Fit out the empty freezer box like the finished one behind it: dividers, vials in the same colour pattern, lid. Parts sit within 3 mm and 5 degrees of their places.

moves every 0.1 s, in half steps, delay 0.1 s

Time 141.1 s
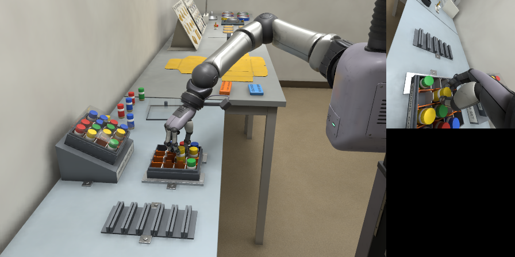C525 R489615460500600500422500437016t513524604i520552606m505553605r491535547e553548528

R501520499
hold
hold
hold
hold
hold
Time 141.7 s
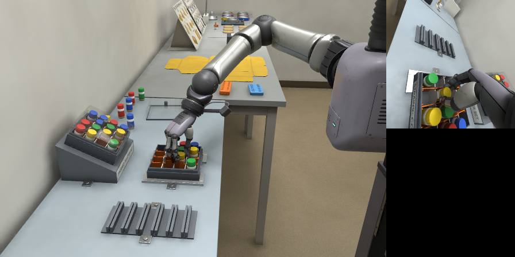C525 R489617460500600500422500437016t513524604i520552606m505553605r491535547e553549527

Rt500508498i499495499m500497499
Rt500501500i500499500m500499500
Rt500499500i500502500m500502500
R501502499t500498500i500503500m500503500
Rt500497500i500505500m500504500
Rm500504500
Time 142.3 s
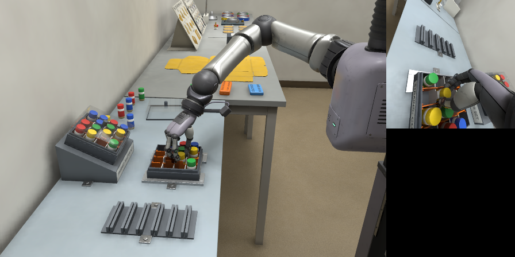C525 R489617460500600500422500437021t512521605i520553605m505555605r491535547e553549527

Ri500504500
Rt501500500
Rm500503501
hold
R500492497m500503501
R500478497i500499500m500503501
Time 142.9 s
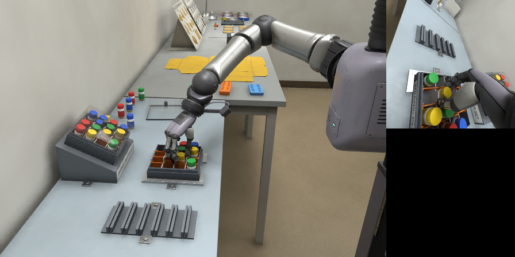C525 R489618460500600500422500437026t513519605i520558605m505557605r491535547e553549527

R500464497i500501500r500499502e510496507
R501456499m500499500r500499504e510490504
R501462499t500501500r500498505e509494505
Rr500499505e506492503
Rr500500504
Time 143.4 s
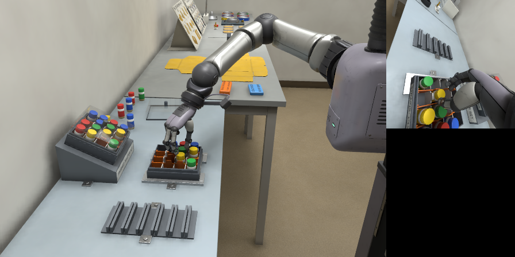C525 R489611460500600500422500437026t513520605i520559605m505559606r491533551e554547528

hold
Rr500500502
R501498499
B501497500
B504489500
B510477500
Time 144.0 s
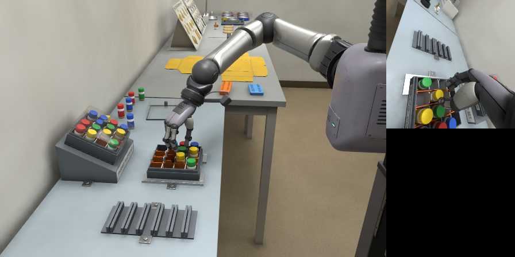C525 R489610460500600500422500437026t513520605i520559605m505558606r491533555e554547530

B515464499
B519453499
B522446499
B524441499
B525438499
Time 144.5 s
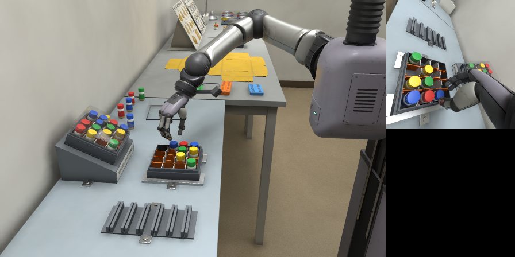C525 R483610480500600500422500437026t513520605i520559605m505558606r491533555e549547548

B525438499
B524442499
B522448499
B518456499
B514466500
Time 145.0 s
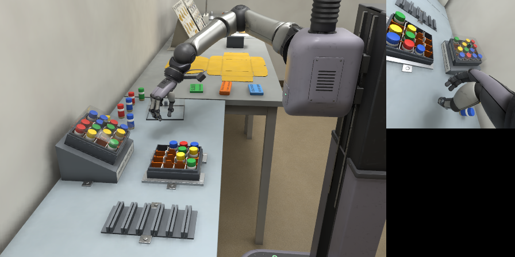C525 R474610512500600500422500438026t513520605i520559605m505558606r491533555e540547580

B509478500
hold
hold
hold
hold
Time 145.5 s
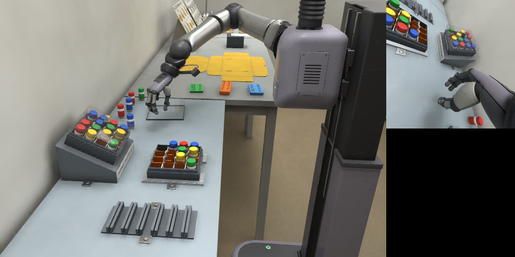C525 R471610522500600500422500438026t513520605i520559605m505558606r491533555e537547590

hold
hold
hold
hold
hold
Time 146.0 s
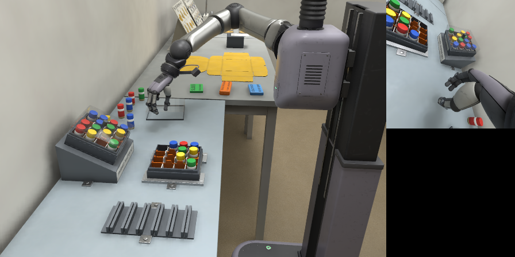C525 R471610522500600500422500438026t513520605i520559605m505558606r491533555e537547590

hold
R493498510500502500500
R481498524500504500500
R464500548500508500500
R448500569500512500500
R436500588500514500500
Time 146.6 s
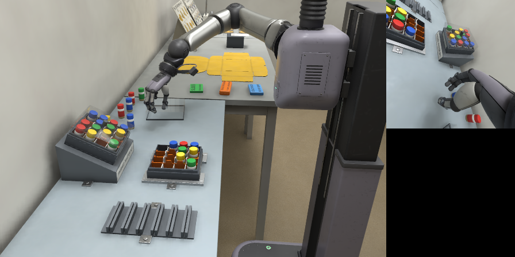C525 R467610527500600500420500440026t513520605i520559605m505558606r491533555e538547591

R429500595501516501500
R427500598501516501500
R428500597501516501500e490518496
R428498597500516500500
R428498597500516500500
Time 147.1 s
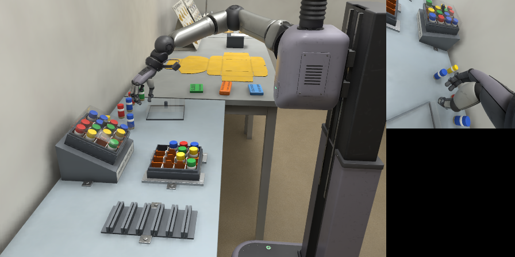C525 R452611548500600500414500449026t513520605i520559605m505558606r491533555e537550590

R429498595501516501500
R433500588501516501500
R451506566501512501500
R469514542
R487514518
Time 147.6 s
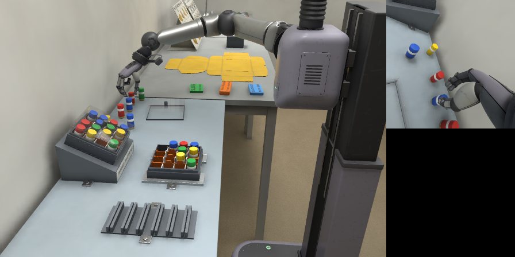C525 R439611565501600500409500458026t513520605i520559605m505558606r491533555e531553587

R496512507501502501500
hold
hold
hold
hold
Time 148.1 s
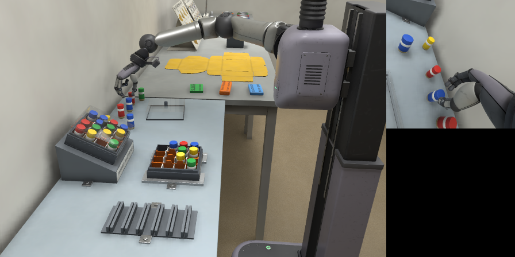C525 R437614568500600500408500460026t513520605i520559605m505558606r491533555e530555586

R503508497
R503516497
R504526496
R503524497
R503516497
hold
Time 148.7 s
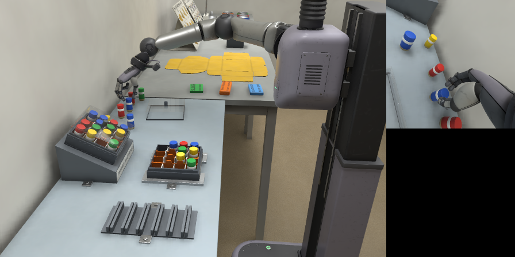C525 R437618568500600500408500460026t513520605i520559605m505558606r491533555e530556585

hold
hold
Rt500505500i500495500m500495500
Rt500506500
Ri500494500m500494500
Rt499500500i500494500m500499500
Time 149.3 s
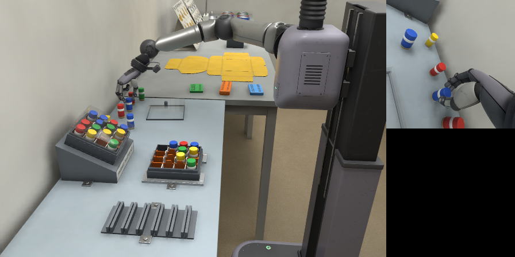C525 R437618568500600500408500460019t513523605i520555606m505555606r491533555e530556585

Rt499503499i500499500m500498499
R501500499t500509498i499498499m500496498r500500499
Rt502515496i499496498m500494497r500500498
Rt502513497m500494498r500500497
R501496499
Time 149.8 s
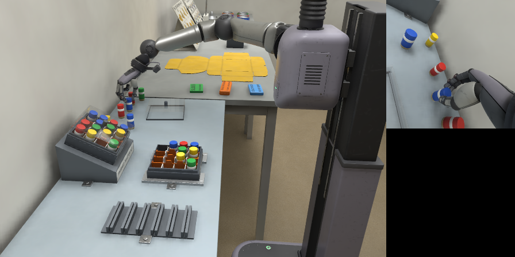C525 R437618568500600500408500460017t513524605i520553605m505554605r491533554e530556585

R501480499r500500498
R503460494t500511497r500500498
R509432478e517476511
R521416457499498501500r500500498e522466515
R535428423500494500500
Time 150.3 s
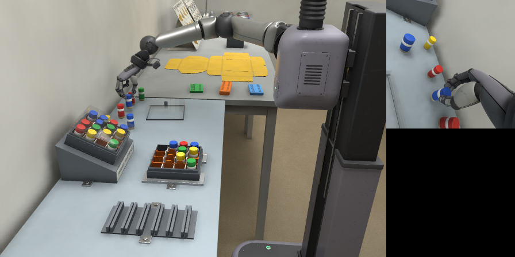C525 R438611566500600500408500460017t513524605i520553605m505555606r491533551e532553587

R548452397500492500500t501511497r500501498
R555474377500490500500t501512496i499494498m500493497r500501498
R558482371500490500500t501514496m500492497e508470500
R560486368499490499500t501515495i499493498r500501499e498476493
R559488367499490499500m499492497r500501499e491476486
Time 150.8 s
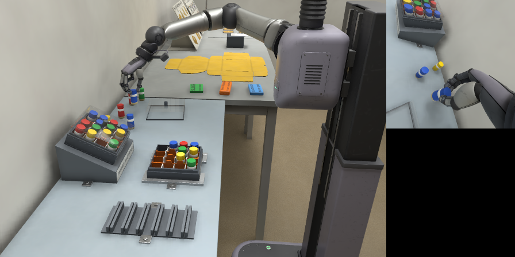C525 R448603544499600500411500454017t513524605i520553605m506554606r491534548e534545587

R559488367499490499500r500501499e483474480
R558488369500490500500r500501499e476474473
R559488370500490500500
R559488370500490500500
R560488368499490499500
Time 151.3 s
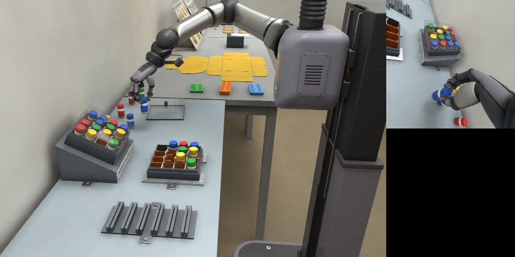C525 R461600516500600500415500448016t513525604i520553605m505554606r491536547e529539581

R558488369499490499500e458474442
R558488369500490500500e456476435
R558488369500490500500e456478430
R560488368500490500500t501512496i499494498m500493497e455478419
R558490371500490500500t501514496m500492497e458482416
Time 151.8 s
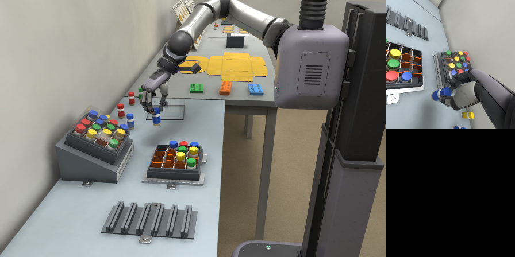C525 R472598491500600500418500442016t513525604i520553605m505554606r491536547e522534570

R550510389500492500500i499493498
R538532413500494500500t501515496
R524546446
R512546475t501511497i499496499m500494498
R504534493
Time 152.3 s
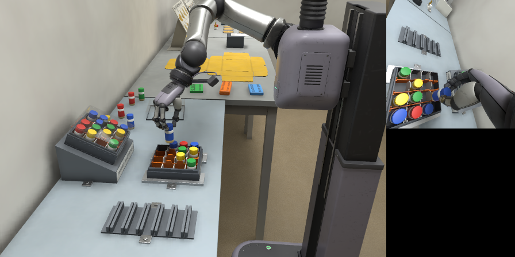C525 R482603469500600500422500438016t513525605i520553605m505554605r491536547e513534553

R501520499
hold
R501502499
hold
hold
R501512499
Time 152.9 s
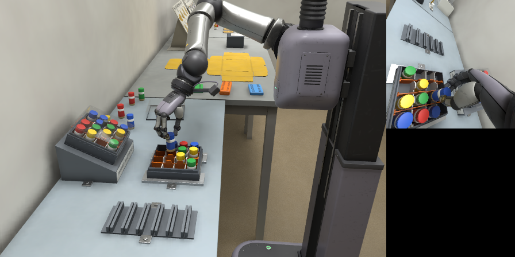C525 R482606468500600500422500438017t513525605i520553605m505554606r491536547e512536553

R503528500
R503546500
R503554500
R501548499
R501536499
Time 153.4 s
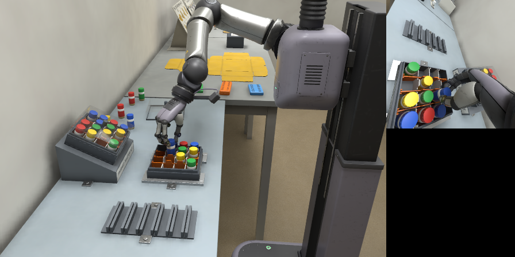C525 R482613468500600500422500438017t513525605i520553605m505554606r491536547e511539552

R501520499
hold
R501502499
hold
hold
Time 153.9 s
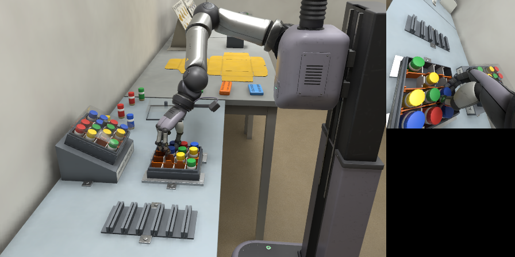C525 R482617468500600500422500438017t513524605i520553605m505554606r491536547e510542551

Rt500505499i500498499m500497499
Rt500501500i500500501m500500501
Rt500499500i500502500m500502500
Rt500498500i500503500m500503500
Rt500497500i500504500m500504500
Rt500497500i500504500m500504500
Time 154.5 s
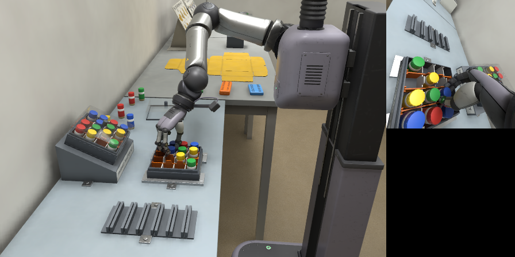C525 R482617468500600500422500438021t513522605i520555605m505556605r491536547e510542551

Rm500504501
Rm500504501
Rm500504501
hold
R501490499m500501500r500499503e502502507
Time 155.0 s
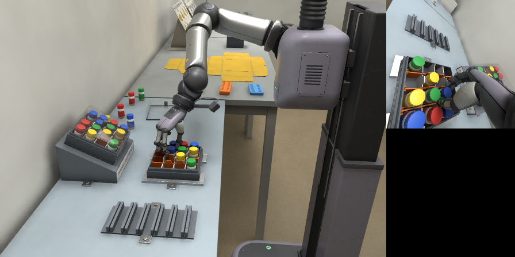C525 R482618468500600500422500438028t513519605i520559606m505561606r491536547e510542551

R501472499m500498500r500498505
R498454514500502500500r500498506
R488444543500504500500t500501500r500499505
R478450577500508500500r500500504
R470470608500512500500
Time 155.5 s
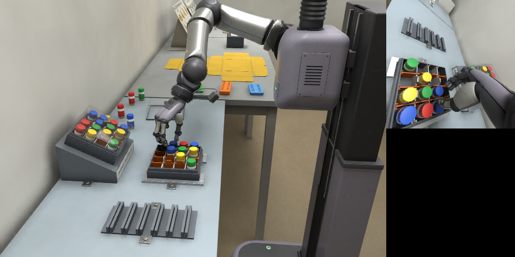C525 R481610472500600500421500439027t513520605i520559606m505559606r491534554e512539554

R466490626500516500500
R464502635500516500500e555508594
R462504636500516500500e559512589
R461504638500516500500e563516585
R462502636500516500500e564516575
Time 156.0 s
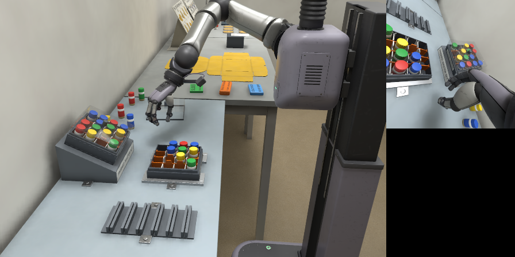C525 R472609502500600499414499449026t513520605i520559606m505559606r491534555e525538577

R462502636501516499500
R462502636501516499500
R462504636501516499500
R461502635501516501500
R461502635501516501500e544524535
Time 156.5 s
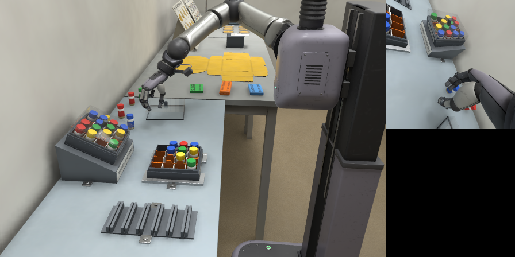C525 R464610532500600499409500459026t513520605i520559606m505559606r491534555e538541589

R461502635501516501500
R461504638500516500500
R461504638500516500500
R462502636500516500500
R461502635503516500500
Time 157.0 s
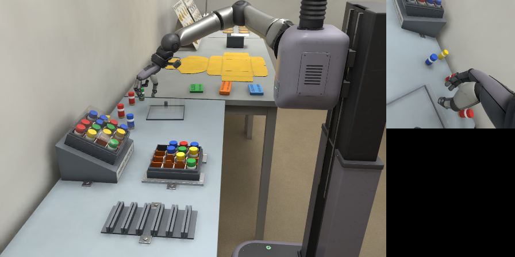C525 R455610562500600499404500470026t513520605i520559606m505559606r491534555e544546594

R461502635503516500500e497526503
R461502635501516501500
R462502633501516501500
R468504615501514501500
R477510582501510501500
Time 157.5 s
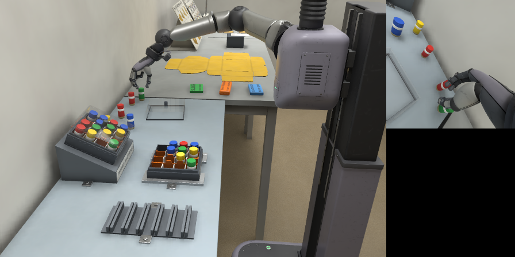C525 R447611591500600499402500482026t513520605i520559606m505559606r491534555e542551593

R488514546
R495514520501504501500
hold
hold
R500500497
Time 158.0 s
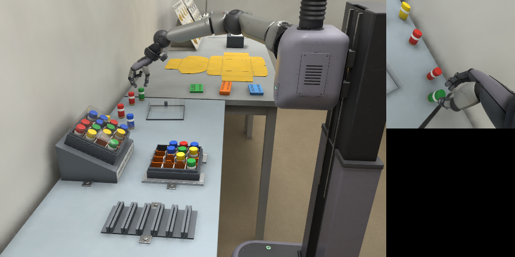C525 R445614597500600500401500485026t513520605i520559606m505559606r491534555e540553592

hold
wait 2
R503506497
R503514497
R504522498501500499500
R501522499
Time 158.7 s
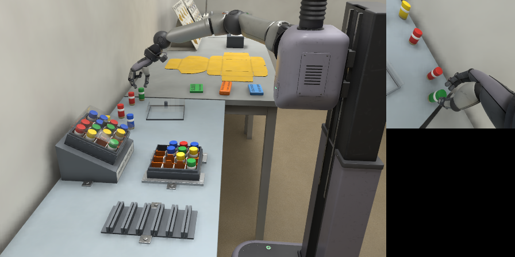C525 R445615597500600500401500485026t513520605i520559606m505559606r491534555e539553592

R501514499
hold
hold
hold
Rt499505500i500495500m500494500
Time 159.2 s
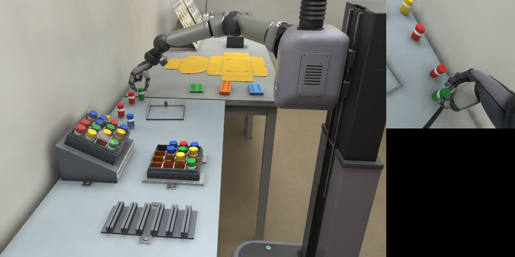C525 R445618597500600500401500485026t513520605i520559606m505559606r491534555e539554592

Rt499506500i500494500
Rt500506500i500494500m500493500
Rt500501500i500494500m500498499
Rt500505498i499498499m500496498
Rt501512496i499497498m500495497r500500499
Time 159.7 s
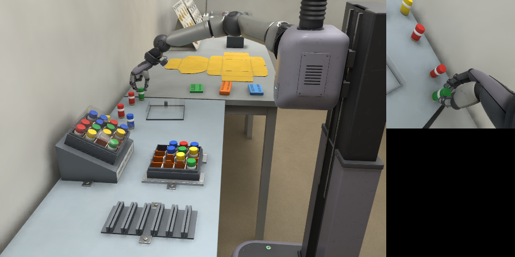C525 R445618597500600500401500485019t512522606i520552606m505554606r491534555e539554592

Rt501517495i499495498m500493497r500500497
Rt501513497i499495499m500494498
R501496499
R501482499r500500498
R503464494r500500498
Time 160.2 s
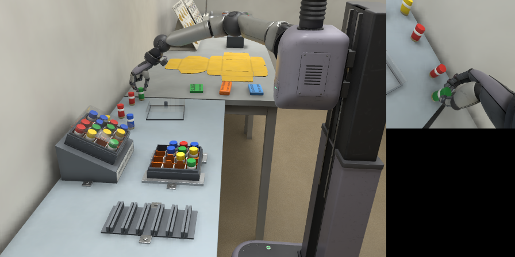C525 R445618597500600500401500485017t513524605i520553606m506555606r491534552e539554592

R509444470500496500500
R516434441500494500500m499493497r500500498
R525446407500490500500e529470513
R532464385500488500500r500501498
R535480372500486500500t501514496i499494498m500492497r500501498
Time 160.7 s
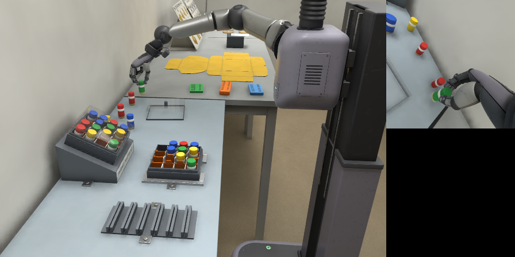C525 R449607584500600500402500480017t513524605i520553606m505554606r491534549e544548594

R536486368500484500500t501516495i499493497
R535486367499484499500r500501499
R536486365499484499500i499493498r500501499e495482493
R535486367499486499500m500491497
R535488367500486500500
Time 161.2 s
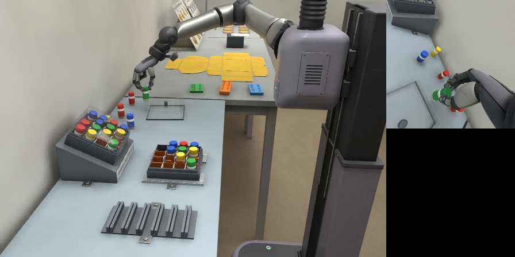C525 R456605559500600500404500470016t513525605i520553605m505554606r491536547e545543594

R535488367500486500500
R536488368500486500500e469476475
R536486368500486500500
R536486368500484500500
R535488367499484501500
